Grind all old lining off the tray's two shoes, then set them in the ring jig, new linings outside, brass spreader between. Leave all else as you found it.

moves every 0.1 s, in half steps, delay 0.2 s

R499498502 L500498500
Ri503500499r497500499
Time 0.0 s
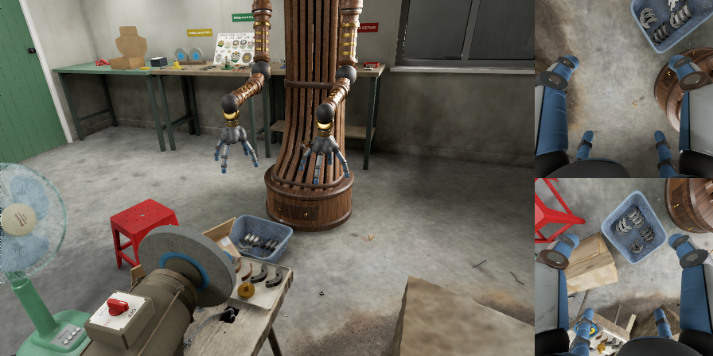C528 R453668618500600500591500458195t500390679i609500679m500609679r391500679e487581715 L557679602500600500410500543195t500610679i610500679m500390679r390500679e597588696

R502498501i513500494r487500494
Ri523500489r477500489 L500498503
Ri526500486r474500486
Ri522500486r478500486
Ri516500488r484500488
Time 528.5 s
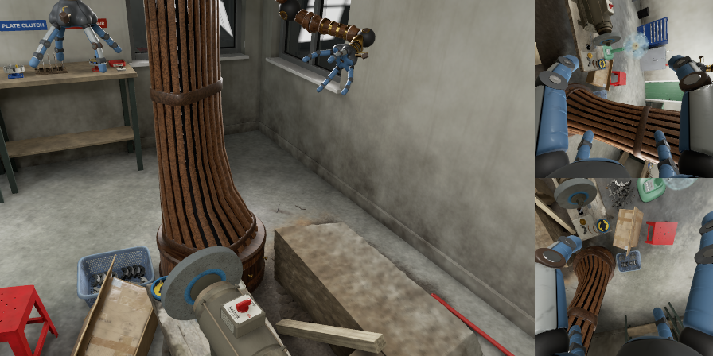C529 R350579574501600500418501558189t500396679i646500657m500605679r354500658e342525676 L561609683434547442505426433195t500610679i610500679m500390679r390500679e524556782

hold
hold
hold
R498498500
hold
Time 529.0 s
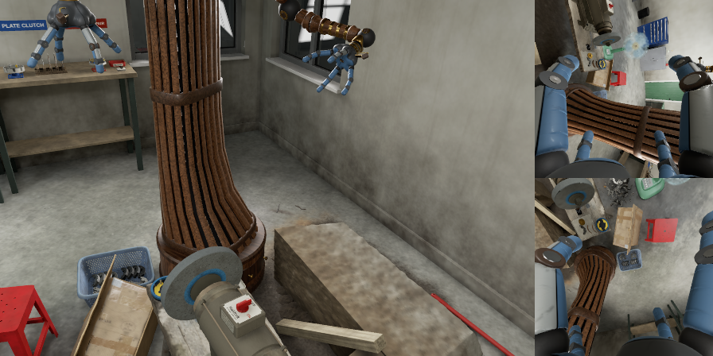C529 R351579574500600500418500558189t500396679i646500657m500605679r354500658e342525676 L561609682434547442505426433195t500610679i610500679m500390679r390500679e524556782

R498500500
hold
hold
R511504485498468502500
R523510471494438502500
R528512466494426502500e487494479
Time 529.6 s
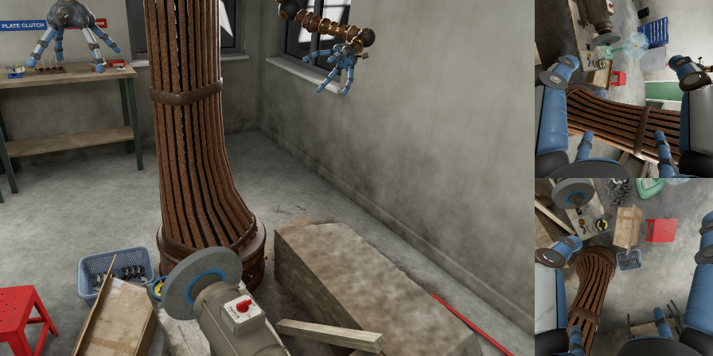C529 R351580573500600500417500555189t500396679i646500657m500605679r354500658e340524675 L561609682434547442505426433195t500610679i610500679m500390679r390500679e524556782

R528512466494426502500e495502478
R528512466492428504500e505514478
R528510466492428504500e501510478
R530510466494428506500e505516476
R526510467494428508500e505514476
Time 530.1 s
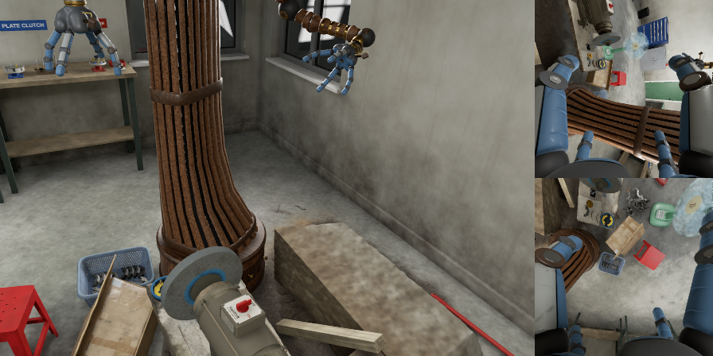C529 R359583563498600494401498489189t500396679i646500657m500605679r354500658e338524668 L561609682434547442505426433195t500610679i610500679m500390679r390500679e524556782

R528512466494428506500e511520477
R526512467494428508500e503510478
R528512466493428510500e503510476
R528510466493428510500e509516478
R528510466495428510500e505512474
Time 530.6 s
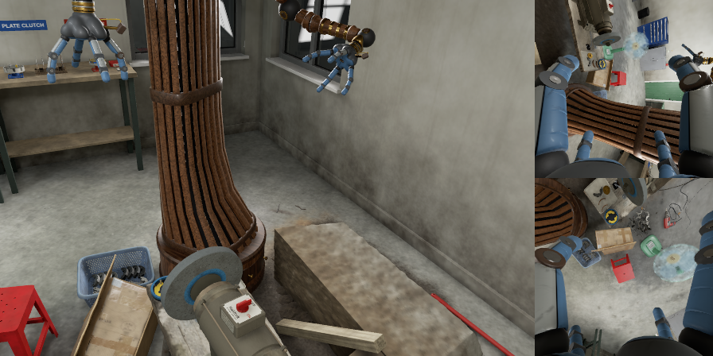C529 R366586553497599487431489428189t500396679i646500657m500605679r354500658e339527661 L561609682434547442505426433195t500610679i610500679m500390679r390500679e524556782

R526510467495428512500e503508472
R528510466495428514500e498502470
R528510466495430516500e501504472
R528512468495430516500e498502470
R526512469495430516500e507512474
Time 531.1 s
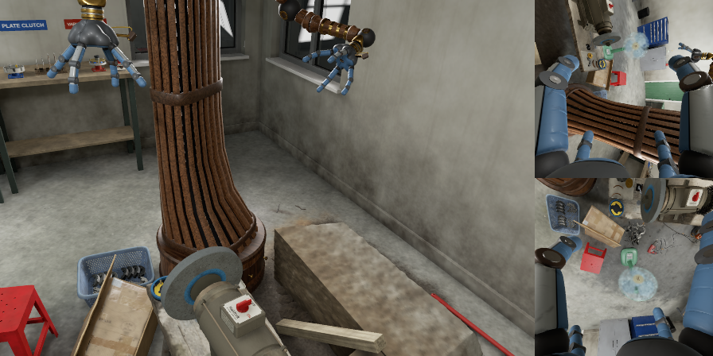C529 R375589543497598481495481402189t500396679i646500657m500605679r354500658e339529652 L561609682434547442505426433195t500610679i610500679m500390679r390500679e524556782

R526510467495430516500e498502470
R526508469495434516500e505506472
R515504483497458510500e511512487
hold
R498498504
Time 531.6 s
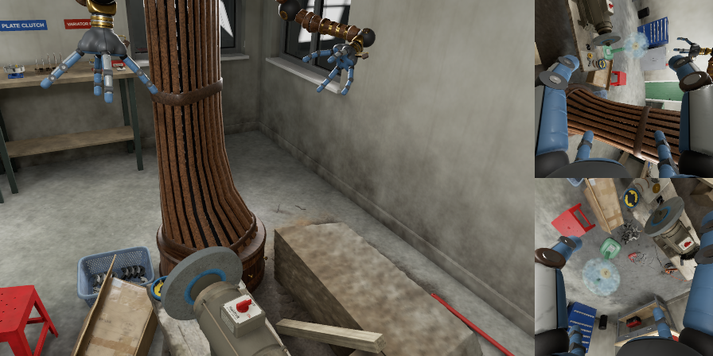C529 R382592534496597475557481420189t500396679i646500657m500605679r354500658e340531645 L561609682434547442505426433195t500610679i610500679m500390679r390500679e524556782

R498498504
hold
hold
hold
R498500504
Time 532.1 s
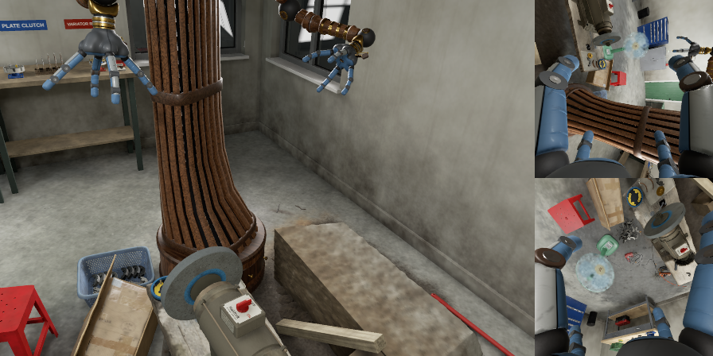C529 R382592534496597474558481421189t500396679i646500657m500605679r354500658e341531646 L561609682434547442505426433195t500610679i610500679m500390679r390500679e524556782

hold
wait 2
L498500502
R496504502 L498504502
R498512502e500512498 L498512502e498514500
R498518502e500522498 L498518502e498524502
